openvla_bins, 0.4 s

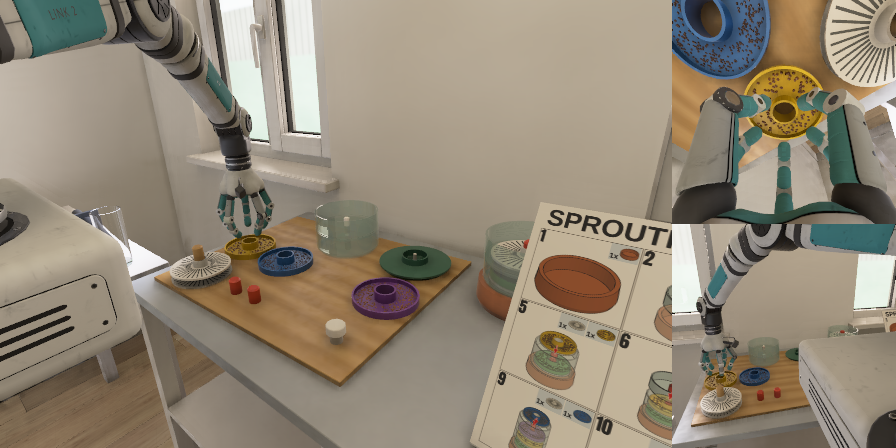R -220 6 1012, 6 93 36, -74 -20 64, 60, tips 0 -38 147, 36 -12 147, 22 31 146, -22 31 146, -36 -12 146. Base. Camera 434, -6 -93 -36

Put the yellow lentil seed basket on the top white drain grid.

129 154 137 128 128 128 81 128 132 128 125 129 128 126 126 128 129 126 128 131 129 128 128 128 128
